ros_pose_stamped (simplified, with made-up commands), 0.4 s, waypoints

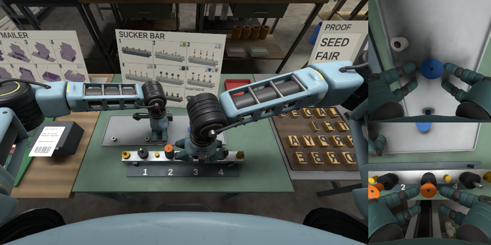R 291 -44 99, 0 0 -100, -1 -100 0, 30, tips 19 -23 110, 19 23 109, -19 23 109, -19 -24 109. L 433 90 3, 0 0 -100, 100 0 0, 46, tips 19 31 115, 19 -31 115, -19 -30 114, -19 30 114. Base. Head 0 57. Camera 122 0 561, 54 0 -84, 0 -100 0
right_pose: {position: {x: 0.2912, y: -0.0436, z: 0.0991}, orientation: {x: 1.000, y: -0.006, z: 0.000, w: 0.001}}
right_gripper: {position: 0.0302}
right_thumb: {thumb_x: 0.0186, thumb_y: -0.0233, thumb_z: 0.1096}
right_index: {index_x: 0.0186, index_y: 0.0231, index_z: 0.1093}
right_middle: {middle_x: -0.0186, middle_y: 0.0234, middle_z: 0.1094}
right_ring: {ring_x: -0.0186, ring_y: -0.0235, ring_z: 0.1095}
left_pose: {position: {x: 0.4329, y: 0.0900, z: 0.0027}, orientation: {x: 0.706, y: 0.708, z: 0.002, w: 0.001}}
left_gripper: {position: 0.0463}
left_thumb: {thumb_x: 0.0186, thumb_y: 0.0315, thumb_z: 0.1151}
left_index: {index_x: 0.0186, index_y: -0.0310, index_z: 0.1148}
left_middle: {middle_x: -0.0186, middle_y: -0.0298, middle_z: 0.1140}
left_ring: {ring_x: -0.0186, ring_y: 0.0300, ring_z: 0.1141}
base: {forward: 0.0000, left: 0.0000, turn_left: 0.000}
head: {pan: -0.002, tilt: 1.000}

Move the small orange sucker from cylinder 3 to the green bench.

right_pose: {position: {x: 0.2914, y: -0.0431, z: 0.0889}, orientation: {x: 1.000, y: -0.004, z: 0.000, w: 0.000}}
right_gripper: {position: 0.0130}
right_thumb: {thumb_x: 0.0186, thumb_y: -0.0130, thumb_z: 0.1062}
right_index: {index_x: 0.0186, index_y: 0.0112, index_z: 0.1053}
right_middle: {middle_x: -0.0186, middle_y: 0.0107, middle_z: 0.1054}
right_ring: {ring_x: -0.0186, ring_y: -0.0108, ring_z: 0.1054}
left_pose: {position: {x: 0.4336, y: 0.0904, z: 0.0471}, orientation: {x: 0.706, y: 0.708, z: 0.000, w: 0.000}}
left_gripper: {position: 0.0494}
left_thumb: {thumb_x: 0.0186, thumb_y: 0.0328, thumb_z: 0.1159}
left_index: {index_x: 0.0186, index_y: -0.0322, index_z: 0.1156}
left_middle: {middle_x: -0.0186, middle_y: -0.0317, middle_z: 0.1152}
left_ring: {ring_x: -0.0186, ring_y: 0.0309, ring_z: 0.1143}
base: {forward: 0.0001, left: -0.0002, turn_left: 0.000}
head: {pan: -0.004, tilt: 1.000}
